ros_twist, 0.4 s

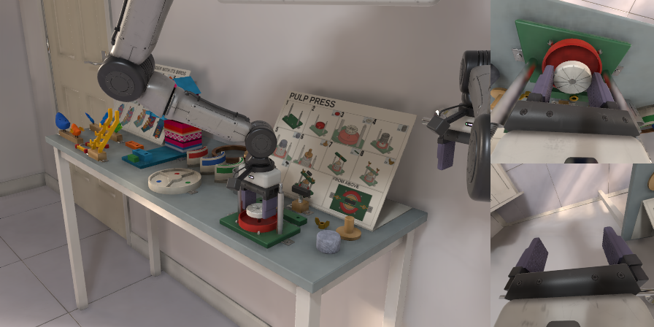R 157 -248 248, -1 -4 -100, 54 84 -4, 94. L 253 188 57, 0 0 -100, 46 89 0, 58. Base. Camera -732 -133 549, 88 32 -34, 34 -94 0

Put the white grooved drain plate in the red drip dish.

right_twist: {linear: {x: 0.000, y: 0.000, z: 0.000}, angular: {x: 0.00, y: 0.00, z: 0.00}}
right_gripper: {position: 0.094}
left_twist: {linear: {x: 0.002, y: -0.001, z: -0.023}, angular: {x: 0.00, y: 0.00, z: 0.00}}
left_gripper: {position: 0.052}
cmd_vel: {linear: {x: 0.000, y: 0.000}, angular: {z: 0.000}}
